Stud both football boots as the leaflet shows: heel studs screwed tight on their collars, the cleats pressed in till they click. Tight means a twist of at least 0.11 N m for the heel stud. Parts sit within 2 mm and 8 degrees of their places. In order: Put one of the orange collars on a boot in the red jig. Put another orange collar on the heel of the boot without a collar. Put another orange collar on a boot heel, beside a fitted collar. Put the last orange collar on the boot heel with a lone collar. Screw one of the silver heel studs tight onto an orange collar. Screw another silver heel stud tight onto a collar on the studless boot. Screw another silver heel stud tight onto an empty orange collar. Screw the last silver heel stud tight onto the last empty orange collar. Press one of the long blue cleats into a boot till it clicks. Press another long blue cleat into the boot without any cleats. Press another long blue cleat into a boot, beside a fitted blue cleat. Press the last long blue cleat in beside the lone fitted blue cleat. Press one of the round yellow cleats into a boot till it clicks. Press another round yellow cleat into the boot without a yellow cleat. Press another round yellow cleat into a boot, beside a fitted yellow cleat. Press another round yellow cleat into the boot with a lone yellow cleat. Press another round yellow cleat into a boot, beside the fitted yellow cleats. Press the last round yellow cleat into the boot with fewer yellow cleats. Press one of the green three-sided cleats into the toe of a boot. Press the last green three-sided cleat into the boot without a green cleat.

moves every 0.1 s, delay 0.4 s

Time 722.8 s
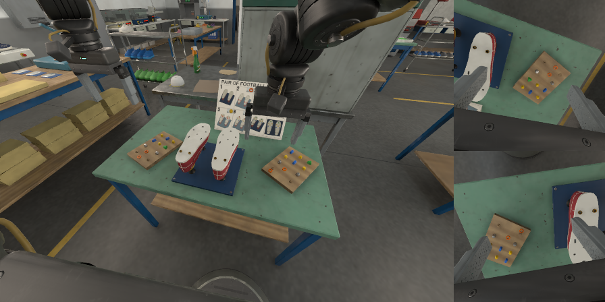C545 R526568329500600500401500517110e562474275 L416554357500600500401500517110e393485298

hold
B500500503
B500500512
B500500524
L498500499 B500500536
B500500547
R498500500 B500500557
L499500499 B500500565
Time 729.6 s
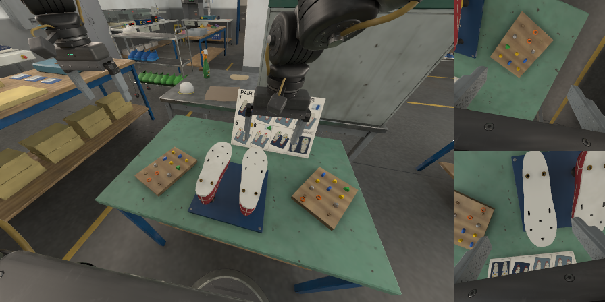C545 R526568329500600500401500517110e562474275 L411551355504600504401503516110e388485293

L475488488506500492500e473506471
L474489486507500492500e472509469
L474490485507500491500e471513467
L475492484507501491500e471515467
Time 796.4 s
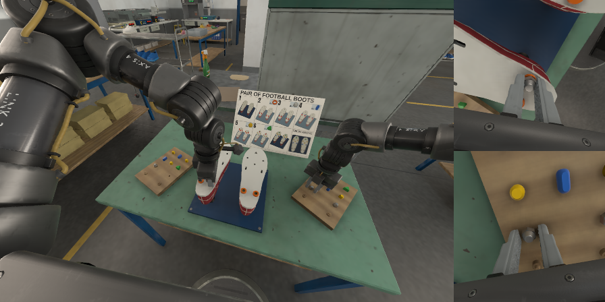C545 R588645338500600500565500424025e622545298 L484611324500600500472500404015e430511332

L499501500500512500500
hold
hold
hold
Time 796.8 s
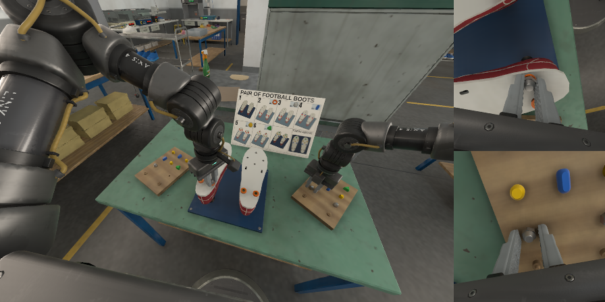C545 R588645338500600500565500424025e622545298 L484611324500600500423500436015e430511332

L500500500500500500500
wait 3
R500500500500500500475 L500500500500500500510
hold
hold
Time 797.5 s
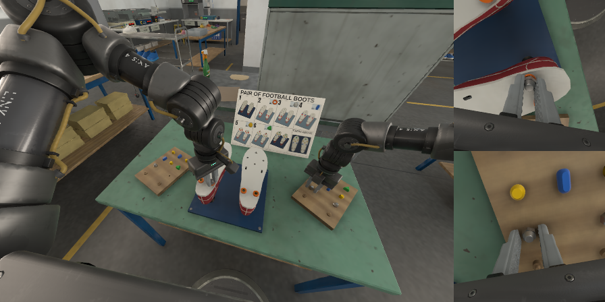C545 R588645338500600500565500424025e622545298 L484611324500600500421500439015e430511332

hold
hold
hold
R500498500 L500498500
R500495500 L500494500
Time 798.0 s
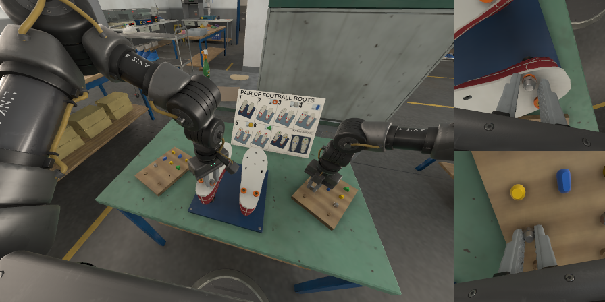C545 R588645338500600500565500424015e622545298 L484611324500600500421500439025e430511332

R500489500 L499488500
R500482499 L499481500500499500500
R499476499 L494477503500497500500
R496471498500499500500 L484480510500492500500
R491468497500493500500 L473486516500486500500
R485468496500484499500 L467495520500482500500
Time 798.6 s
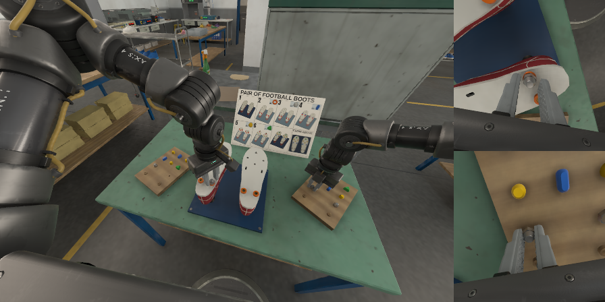C545 R588641338500600500565500424015e623543297 L484607324500600500421500439025e429508330

R481471495500474499500 L465500521500480500500
R478473495500467500500e488476502 L466505521500479500500e470506496
R476474494499462500500 L466507521500477500500
R475476493499458500500 L467508520500476500500
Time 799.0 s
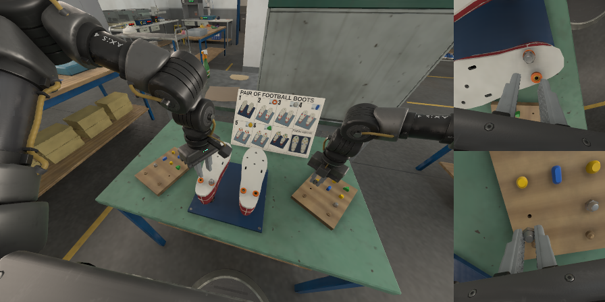C545 R585630337500600500572500430015e622536296 L475601329500600500432500427025e418506327

R473478492500455500500 L467509520500474501500
R472479492500451500500 L467510521500473501500
R471481492500449500500e482479504 L467511521500472501500
R471482492499448500500e480479504 L468512520501472500500
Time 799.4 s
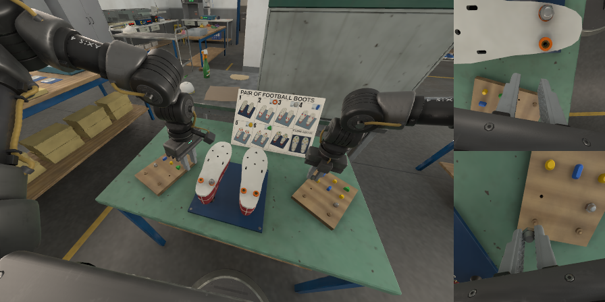C545 R576620335500600500596500472015e617527297 L463603337501600500456500410025e406509326

R471483492500446500500e480479503 L468513520501472500500
R470484491500445500500e480483504 L468514519500472500500
R469485491500444501500e478483504 L468514520500472500500
R468487491499443500500e476483504 L468515520500472500500
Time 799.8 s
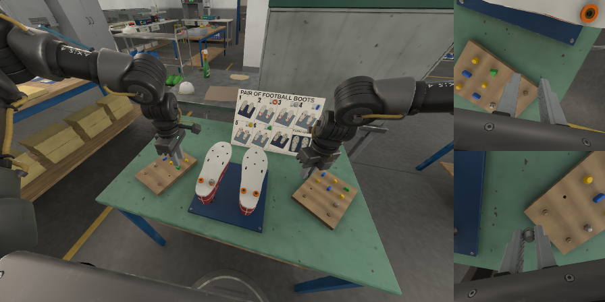C545 R565612332500600500593499538015e610519299 L450607345500600500492500400025e397514325

R468488491499442500500e475484504 L468516519501472500500
R467489491500442500500e474486504 L469517519501473501500
R467490491500445500500e474487504 L470517519501475501500
R467492491500446500500e473488504 L471519519500477500500
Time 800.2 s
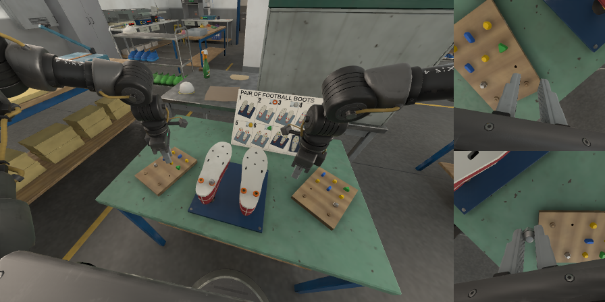C545 R553606329500600500543500590015e602512300 L438613353500600499529499404025e389520324

R467493491499448500500e472489504 L471519518500478500500
R466495490499449500500e472490504 L471522518500479500500
R466496490500452500500e471491503 L472523517501481500500e490524501
R466498491500455500500e471493503 L475524515501485500500e490525502
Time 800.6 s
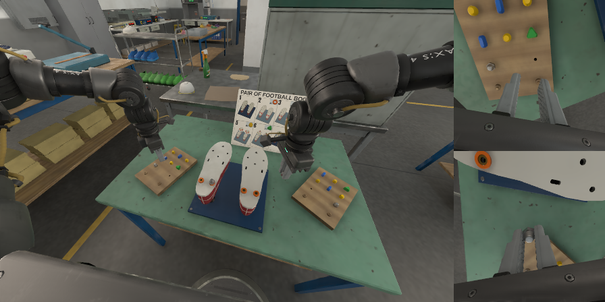C545 R540602325500600501469500595015e592507302 L426619361500600500559500420025e384526323

R467499491500459501500e470495503 L478524513500489500500
R468501491500465501500 L484522510500494500500
R471502491500470500500 L489520507
R474503492500477500500 L495516504
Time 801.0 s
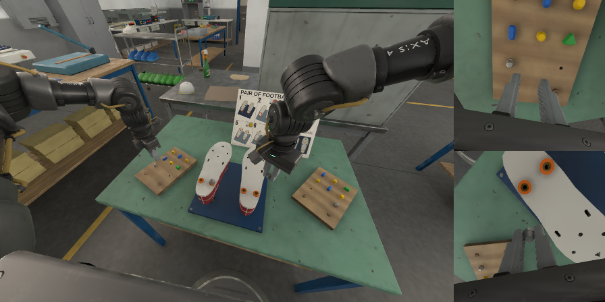C545 R527601322501600500418500557015e580503303 L415628367500600500578500437025e380535323

R479502494500484500500 L498511502
R485502496 L499507500
R490502497 L500503500
R495501498
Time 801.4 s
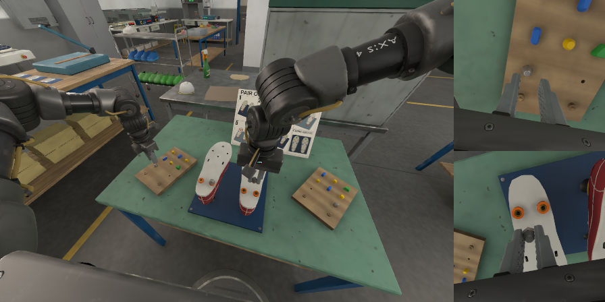C545 R516602319500600500402500519015e569502304 L411636370501600499581499442025e380540324

R497500499
R499500500
hold
hold
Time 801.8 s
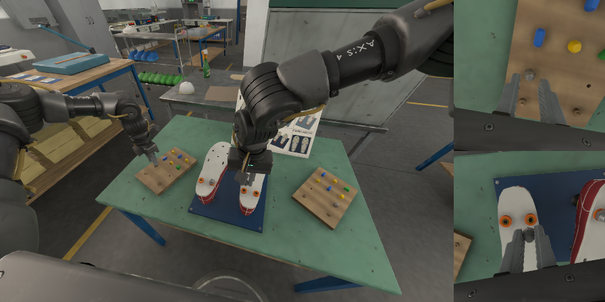C545 R511602317500600500401500512015e565503305 L410638370500600500581500442025e380541325

R500505498500499500500 L500505500
R500511497 L500510500
R500514497 L500513500e500513502
R499514499 L500513500e499513501
R500511499 L500511500e498511500
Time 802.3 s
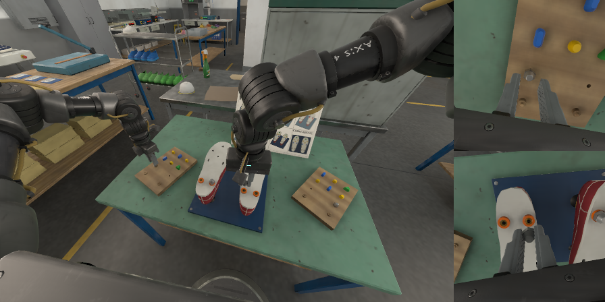C545 R511603317500600500401500512015e565503305 L410638370500600500581500442025e380541325

R500509499 L500508500
R501506500 L500505499
R501504500
L500502500
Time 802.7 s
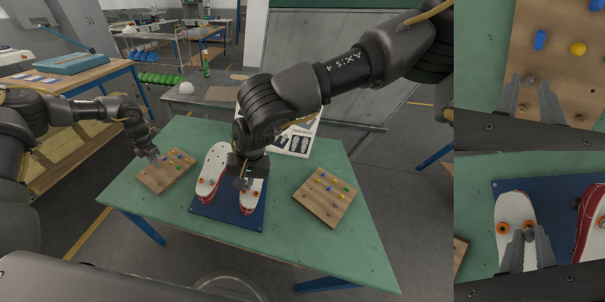C545 R511608317500600500401500511015e564507307 L410643370500600500581499442025e380546325

hold
hold
hold
R500501499500524500500
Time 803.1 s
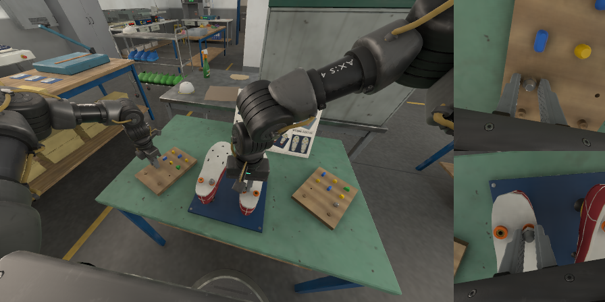C545 R511609317500600500401500511015e564507308 L410645370500600500581500442025e380546325

R500501499500547500500
R500501499500562500500e503507505
R500501499500564501500
R500501499500564501500
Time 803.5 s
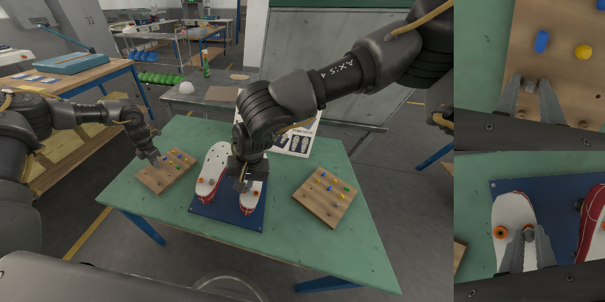C545 R511609317500600500401500513015e564508308 L410645370500600500581500442025e380547326

R500501499500564500500
R500501499500564500500e503508504
R500501499500564501500
R500501500500564501500
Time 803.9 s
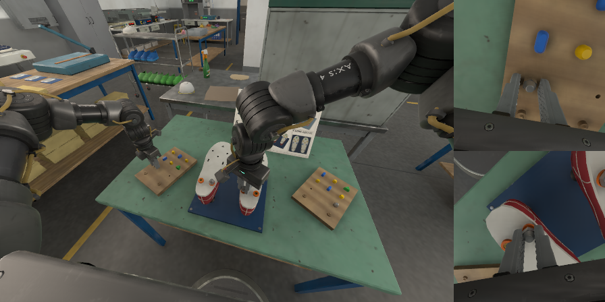C545 R511610317500600500439500579015e565511310 L410645370500600500581500442025e380547326

R500501500500563500500
R500501500500564500500e502507503
R500501500500564500500
R500501499500564500500
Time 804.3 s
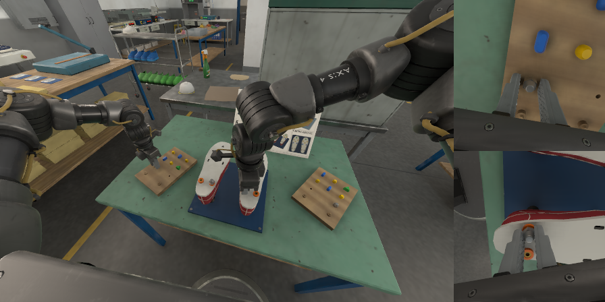C545 R511610317500600500519500598015e567515312 L410645370500600500581500442025e380547326

R500501499500563500500
R500501499500564501500
R500501499500564500500e500500500
R500501499500563500500e498494498
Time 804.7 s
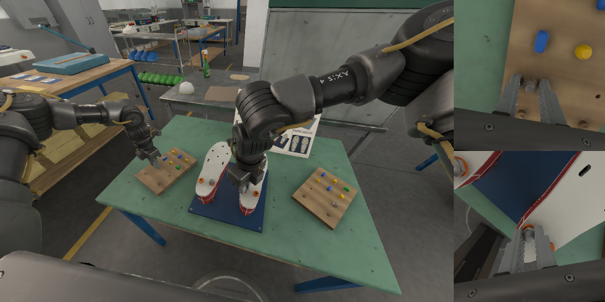C545 R511610317500600500586500552015e568517313 L410645370500600500581500442025e380547326

R500501499500563500500
R500501499500564500500
R500501499500564501500e501504501
R500501499500563501500e499495498
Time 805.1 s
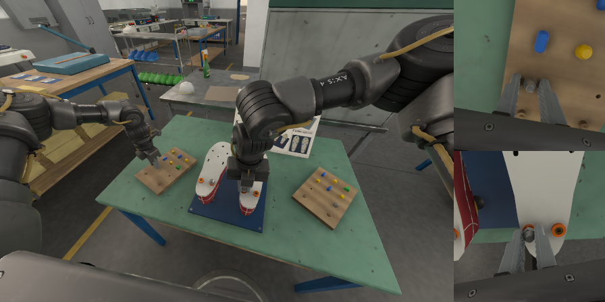C545 R511610316500600500596500471015e568518313 L410645370500600500581500442025e380547326

R500501499500564500500
R500501499499564500500
R500501499499563500500e502508503
R500501499500563500500e500501500
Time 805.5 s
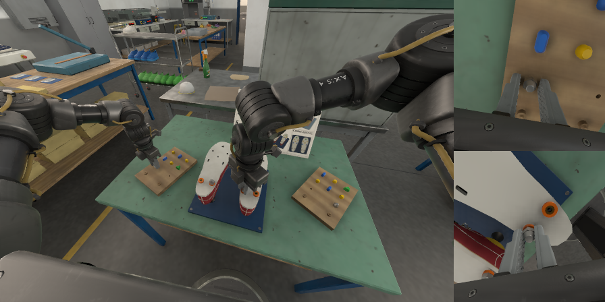C545 R511610316500600501542500409015e568518313 L410645370500600500581500442025e380547325

R500501499500559500510e499495498
R500501499500540500509
R500501499499518500500
hold
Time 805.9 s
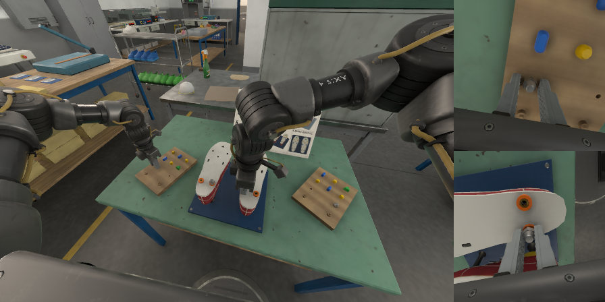C545 R511610317500600500460500408015e568519313 L410645370500600500581500442025e380547326

R500499500500497501500
R500499500500476501500e500493497
R500498500500453500500
R500499500500438500500
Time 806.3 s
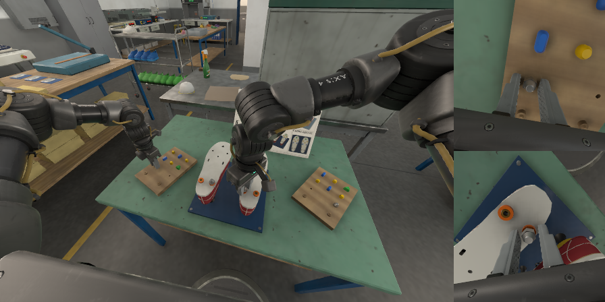C545 R511610316501600500423500436024e568519313 L410645370500600500581500442025e380547326

R500499500501434500500
R501500500500435500500e497491496
R501500500500435500500
R500499500500435500500
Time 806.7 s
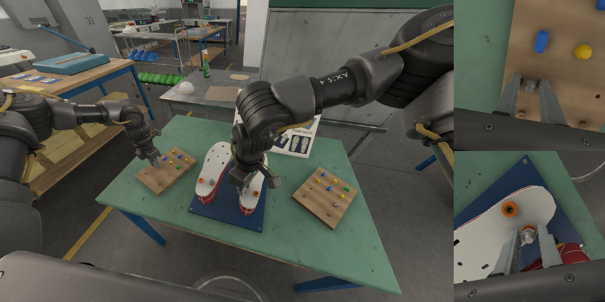C545 R511610316500600500454500411024e567516312 L410645370500600500581500442025e380547326

R500500500500434500500e496491496
R500500500500435500500
R500500500500435500500
R500500499500434500500e496491495
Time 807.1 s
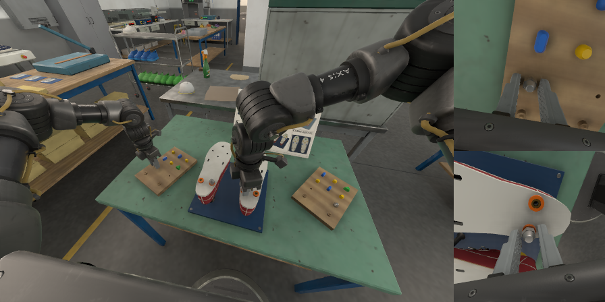C545 R511610317500600500538500408024e566513311 L410645370500600500581500442025e380547326

R500500500500434500500
R500499500500435501500
R500499500500434501500e496490495
R501500500500434500500
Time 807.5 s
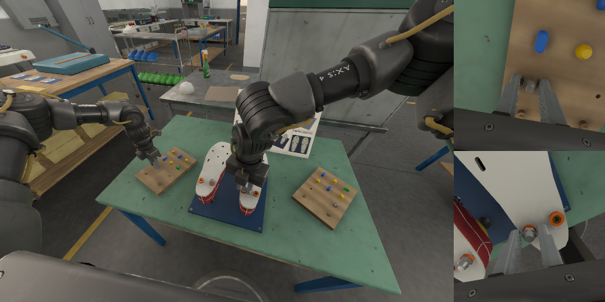C545 R511610317500600500595500470024e564510309 L410645370500600500581500442025e380547326

R501500500501435500500
R500500499500434500500
R500499500500434500500e495491494
R500500500500434500500
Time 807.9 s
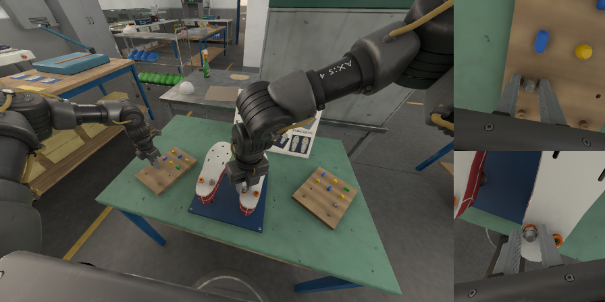C545 R511610317500600500584500554024e562506307 L410645370500600500581499442025e380547326

R500500500500434500500
R500500500500435500500e494491494
R500500500500435500500
R500500500500435500500
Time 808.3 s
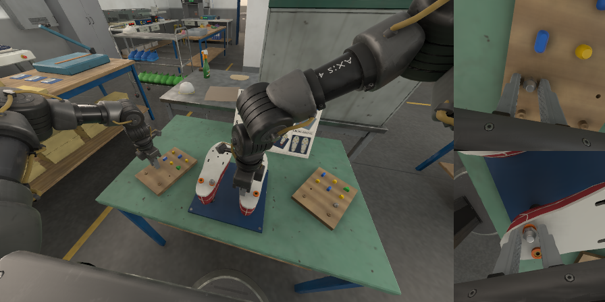C545 R511610317500600500513500599024e560503305 L410645370500600500581500442025e380547326

R500499499500438500476e494492494
R500500500500459500500
R500500500500481500500
hold
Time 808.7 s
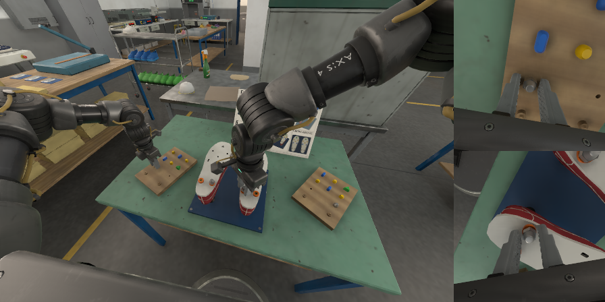C545 R511610317500600500432500574024e558500303 L410645370500600500581500442025e380547326

R500500500500504500500
R500500500500525500500
R500500500500547500500
R500500500500561500500e506507505
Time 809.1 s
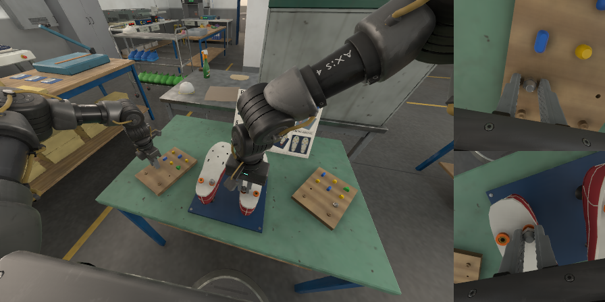C545 R511610317500600500406500534015e557499302 L410645370500600500581500442025e380547326

R500500500500564500500
R500500500500566500500
R500500500500566500500e507507505
R501500500500566500500
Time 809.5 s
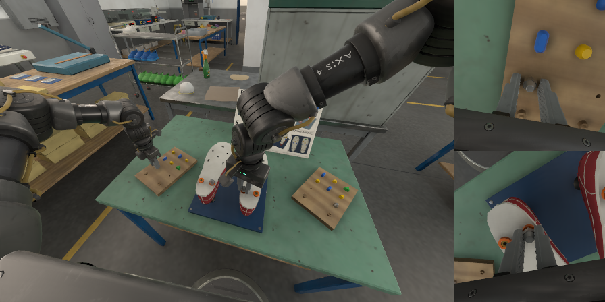C545 R511610316500600500427500568015e558501304 L410645370500600500581500442025e380547326

R501500499500566500500
R501500499500566500500e506507505
R500500499500565500500
R500500499500565500500
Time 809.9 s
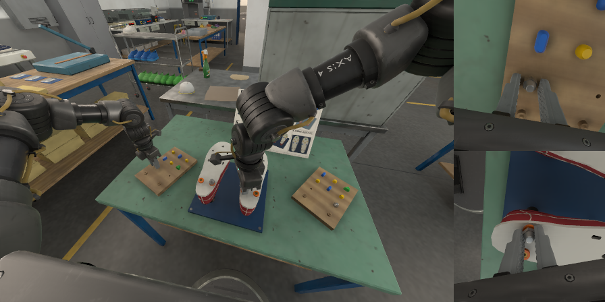C545 R511610317500600500505500600015e561504306 L410645370500600500581500442025e380547325

R500500499500566500500e505508505
R500500499500565500500
R500500499500565500500
R500500499500565500500e505508504
